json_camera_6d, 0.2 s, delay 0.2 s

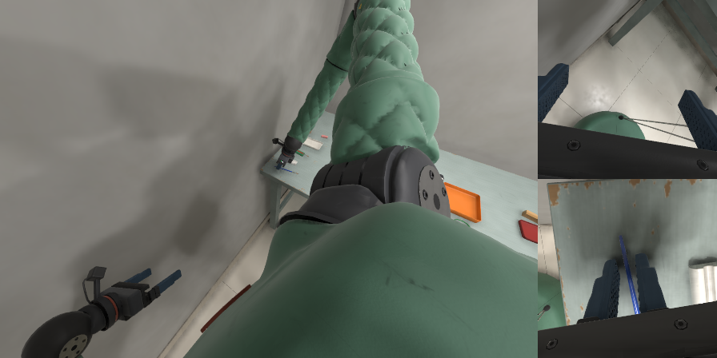R 58 -73 1014, -28 50 82, 41 -71 57, 18. L -316 279 530, 33 -9 94, 93 -13 -34, 110. Camera 758, 0 -63 -78
{"right": {"position": [0.058, -0.073, 1.014], "rotation": [-0.865, -0.501, 0.007, 0.414, -0.708, 0.572], "gripper": 0.018}, "left": {"position": [-0.316, 0.279, 0.530], "rotation": [-0.158, -0.987, -0.044, 0.931, -0.134, -0.339], "gripper": 0.110}}

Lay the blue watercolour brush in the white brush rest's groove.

{"right": {"position": [0.058, -0.071, 1.014], "rotation": [-0.865, -0.501, 0.006, 0.414, -0.708, 0.572], "gripper": 0.000}, "left": {"position": [-0.316, 0.279, 0.530], "rotation": [-0.158, -0.986, -0.046, 0.931, -0.133, -0.339], "gripper": 0.110}}
